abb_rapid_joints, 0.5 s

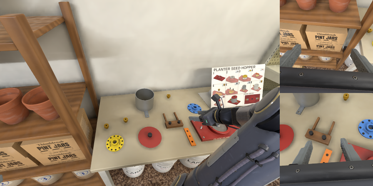R joints 66 1 -1 115 54 48 63, 333 -494 1020, 72 11 -69, 15 -99 0, 62. L joints 33 -31 -9 130 41 43 91, 329 342 1137, 80 -17 -57, -23 -97 -4, 110. Torso joints 525. Base. Camera 48 -35 1549, 70 -31 -64, -41 -91 0
T_ROB_R: MoveAbsJ [65.5,1.1,-1.4,115.0,54.3,48.4,63.5], vmax, fine, tool0;
T_ROB_R: g_MoveTo 61.8;
T_ROB_L: MoveAbsJ [33.5,-31.2,-8.8,130.3,41.1,43.5,91.2], vmax, fine, tool0;
T_ROB_L: g_MoveTo 110.0;
Set_torso [524.7];
Set_base [0.0,0.0,0.0];

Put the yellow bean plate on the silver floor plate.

T_ROB_R: MoveAbsJ [56.0,-3.0,6.0,122.5,47.5,46.6,65.9], vmax, fine, tool0;
Set_base [-0.2,0.2,0.0];
